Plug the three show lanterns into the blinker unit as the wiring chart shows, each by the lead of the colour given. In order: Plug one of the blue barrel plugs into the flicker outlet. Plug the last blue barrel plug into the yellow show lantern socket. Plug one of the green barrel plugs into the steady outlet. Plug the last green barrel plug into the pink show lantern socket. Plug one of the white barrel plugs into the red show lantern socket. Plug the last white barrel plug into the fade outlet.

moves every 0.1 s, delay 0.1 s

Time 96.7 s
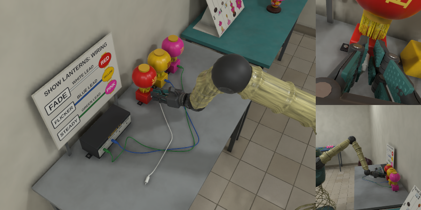C549 R502771506420533551554500584012e556651412

R492499505
hold
hold
R497499502e499502501
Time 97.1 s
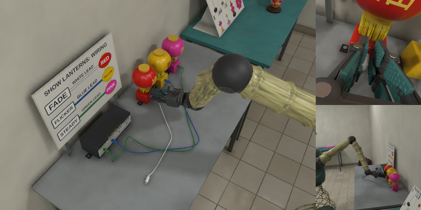C549 R502771506421534550554500584012e556651412

R501499499e500501500
R502500499
hold
R502499499
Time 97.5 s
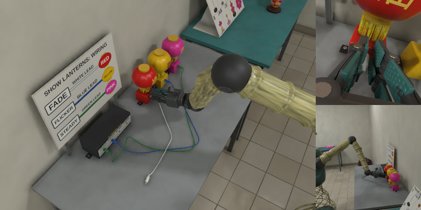C549 R502771506420531551554500584012e556651413

hold
R501499499500500499518
hold
R499499499500500500500
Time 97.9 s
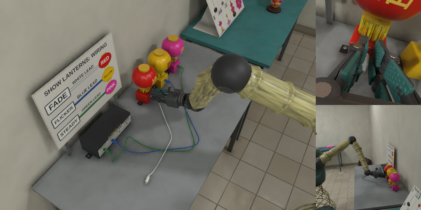C549 R502771506420532551554500584026e556651412

R499500500
hold
hold
hold
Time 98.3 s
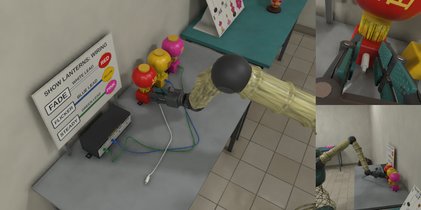C549 R502771506420532551554500584030e556651412

hold
R503497498
R507494496
R512488491
R516482486500499499500
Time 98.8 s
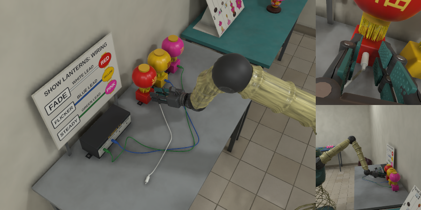C549 R505768503420532551554500584030e557649411

R515480481499495498500e513474494
R510481476498491496500e516470498
R503484472497487494500e518470500
R497487468497484493500e519472502
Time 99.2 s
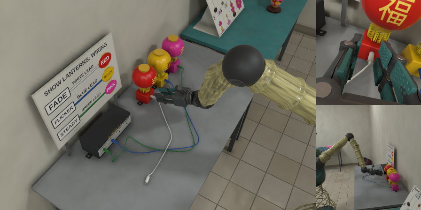C549 R509760493416539538541499591030e563637408

R494489466497482492500
R493490466497481492503
R493491465498481492500
R493492464498481493500e516480503
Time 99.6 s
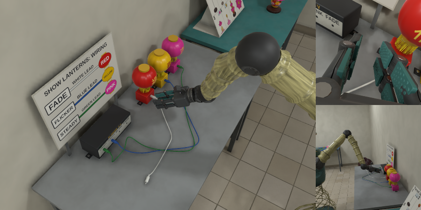C549 R506757480414548517519499598033e570627407

R494492463499481494500e515482505
R495493463499480495500
R494494462500480496500
R493496461500479497500
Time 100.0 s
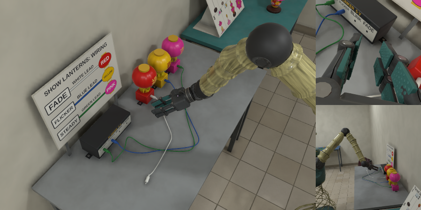C549 R503754462417555490487499599033e575621407

R494497460500479499500
R495499461499479500500e501499502
R495500461499480500500e499501502
R495501461500480500500e497503500
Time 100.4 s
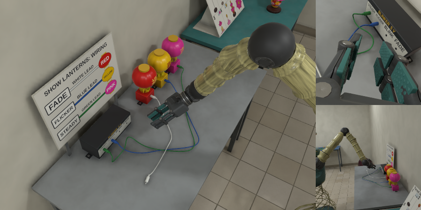C549 R501753448423555469462500593033e575621406

R495503460500479500500
R495504461499479501500
R495506462497480503500
R496507463496480504500
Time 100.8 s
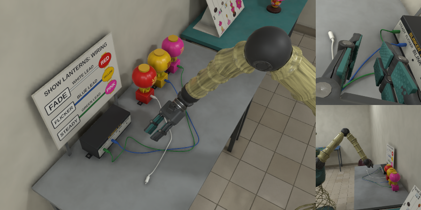C549 R498755431434554447437500578033e572624406

R496508465495481504500
R496508465494481505503
R496510466493481505500
R496510467493481504500
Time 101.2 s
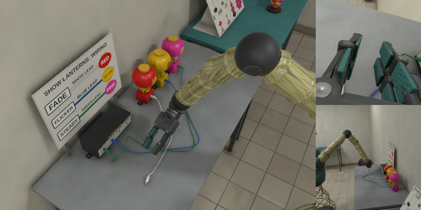C549 R496759415451544425416500554036e567631409

R496511468493482504500
R496510470493484504500
R497508476493487503500
R498505484495491502500
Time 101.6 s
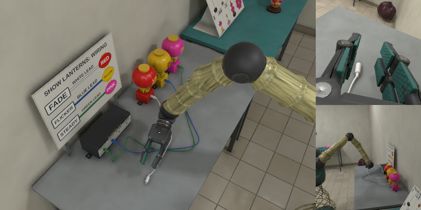C549 R494763404466535413407500536036e561641411

R499502492498495501500
hold
hold
R500500500
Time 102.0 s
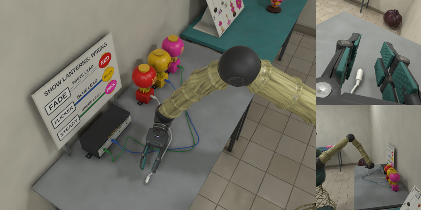C549 R494763402470533411405500532036e560643411

R500502500500500500497
R499509499
R499518498500500500494
R499526499
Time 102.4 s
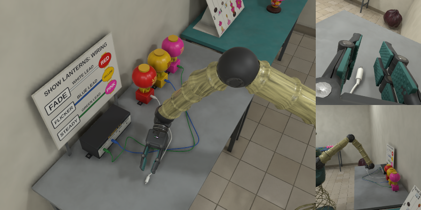C549 R494769402470533411405500532030e558646412

R500529499
R500524500
R500516500
R501510500
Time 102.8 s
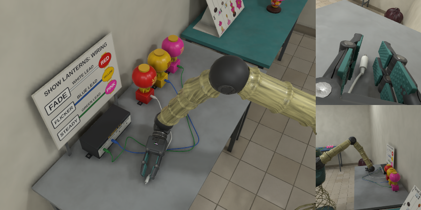C549 R494778402470533410405500532030e554654413

R501506500
hold
hold
R500500500500500500491
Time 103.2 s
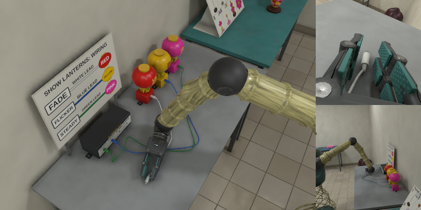C549 R494779402470532410405500532030e554655414

R500498500500500500490
R500498500501500500493
R500498499
hold
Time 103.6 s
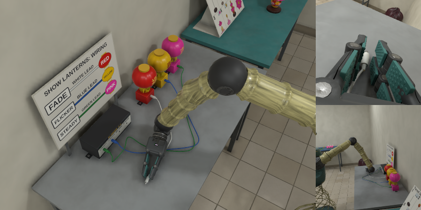C549 R494778402470533411405500532018e554654413

hold
R500499500500500500493
hold
R501499500500500500497
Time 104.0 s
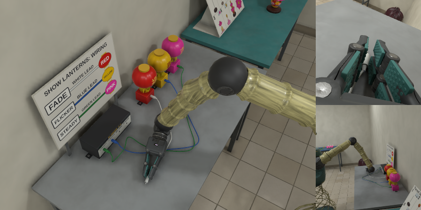C549 R494778402470533411405500532012e554654413

hold
R500500500500500500494
R500500500500500500494
R500500499500500500494
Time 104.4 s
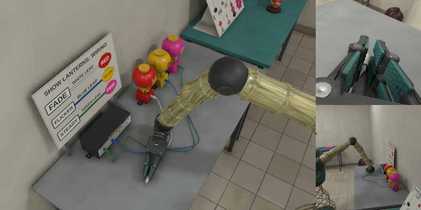C549 R494778402470533411405500532012e554654413

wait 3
R500495500
R500490500
R500481500500501500500
R501474501501502500500
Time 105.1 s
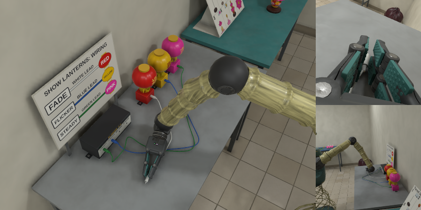C549 R494775402470533411405500532012e556651413

R500473503504505499500
R500476505506508497500
R499483507509511496500
R498489510510513495500
